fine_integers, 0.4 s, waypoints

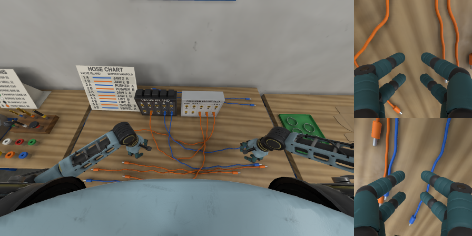R 279 -377 935, 0 0 -100, 95 31 0, 22, tips 19 -19 131, 19 19 131, -19 19 131, -19 -20 131. L 297 199 936, 0 0 -100, -93 37 0, 22, tips 19 19 132, 19 -19 131, -19 -19 131, -19 19 131. Base. Head 0 60. Camera 119 -1 1575, 51 0 -86, 0 -100 0
27890,-37697,93491,18408,25418,46,2184,1877,-1885,13145,1857,1919,13136,-1857,1895,13115,-1857,-1963,13134,29727,19868,93640,-17567,26044,-70,2220,1896,1911,13155,1857,-1929,13141,-1857,-1914,13130,-1857,1910,13141,0,0,0,17,10387

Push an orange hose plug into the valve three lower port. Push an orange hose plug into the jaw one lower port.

22791,-44934,90523,21108,23217,-102,2196,1881,-1882,13148,1857,1915,13141,-1857,1887,13120,-1857,-2017,13078,24458,25687,90517,-20777,23547,-91,2199,1891,1955,13082,1857,-1920,13146,-1857,-1883,13122,-1857,1937,13166,-25,23,-1,83,10339
